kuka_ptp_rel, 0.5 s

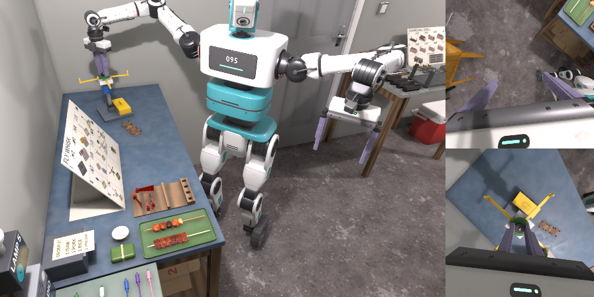R joints 56 124 -70 86 -71 82 143, 157 -698 240, 0 0 -100, -2 100 0, 27. L joints 6 109 6 104 111 -97 16, 351 472 325, 0 0 -100, 0 -100 0, 128. Torso joints 394. Base. Camera 1170 453 871, -72 -33 -60, -45 89 5

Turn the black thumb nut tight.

R: PTP_REL {A1 -2.37, A2 0.62, A3 0.35, A4 0.20, A5 1.53, A6 -1.58, A7 15.82}
R: GRIP(19.1)
